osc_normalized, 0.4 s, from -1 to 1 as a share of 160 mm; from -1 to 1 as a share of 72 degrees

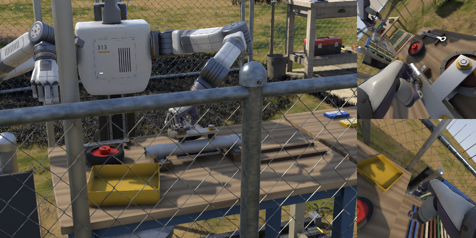R 604 -208 221, 0 0 -100, 100 -1 0, 48, tips 15 15 124, 24 78 125, 6 79 125, -10 40 66, -21 39 60. L 591 175 102, 0 1 -100, 12 99 1, 3, tips 18 -33 106, 18 -60 108, 6 -43 65, -10 -40 58, -22 -40 53. Base. Camera 2090 -86 651, -94 16 -31, 17 98 -2

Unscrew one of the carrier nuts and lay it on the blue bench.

[0.000, 0.000, 0.000, 0.000, 0.000, 0.000, -0.01, 0.000, 0.000, 0.000, 0.000, 0.000, 0.000, 0.000, 0.000, 0.000, 0.000, 0.000, 0.000, 0.000, 0.000, 0.000, -0.001, 0.006, 0.000, -0.003, -0.004, 0.543, 1.00, 0.000, 0.000, 0.000, 0.000, 0.000, 0.000, 0.000, -0.003, -0.010, 0.000, 0.000, 0.000, -0.002, -0.005, -0.011, 0.000, 0.000, 0.000]
